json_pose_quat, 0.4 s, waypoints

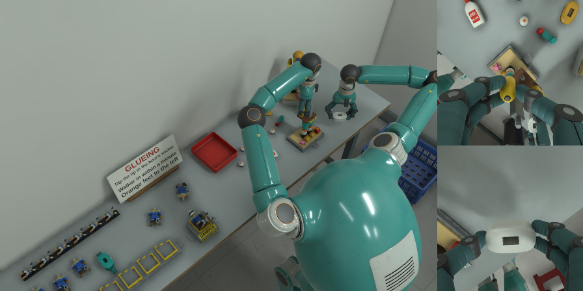R 402 -343 72, -1 -1 -100, -52 -85 2, 52, tips 0 -35 145, 12 33 146, -12 34 147. L 441 -160 192, 0 0 -100, 80 -60 0, 9, tips 0 13 145, 12 -13 146, -12 -12 146. Base. Camera -365 696 1475, 52 -31 -80, -54 -84 -3
{"right": {"position": [0.402, -0.343, 0.072], "rotation": [0.007, 0.963, -0.271, -0.003], "gripper": 0.052, "thumb": [0.000, -0.035, 0.145], "index": [0.012, 0.033, 0.146], "middle": [-0.012, 0.034, 0.147]}, "left": {"position": [0.441, -0.160, 0.192], "rotation": [0.001, -0.896, -0.445, -0.001], "gripper": 0.009, "thumb": [0.000, 0.013, 0.145], "index": [0.012, -0.013, 0.146], "middle": [-0.012, -0.012, 0.146]}, "base": [0.000, 0.000, 0.000]}

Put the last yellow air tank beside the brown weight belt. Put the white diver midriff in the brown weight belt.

{"right": {"gripper": 0.037, "thumb": [0.000, -0.025, 0.143], "index": [0.012, 0.025, 0.145], "middle": [-0.012, 0.026, 0.145]}, "left": {"position": [0.453, -0.167, 0.191], "rotation": [0.008, -0.894, -0.448, 0.010], "gripper": 0.000, "thumb": [0.000, 0.005, 0.142], "index": [0.012, -0.006, 0.144], "middle": [-0.012, -0.005, 0.143]}}
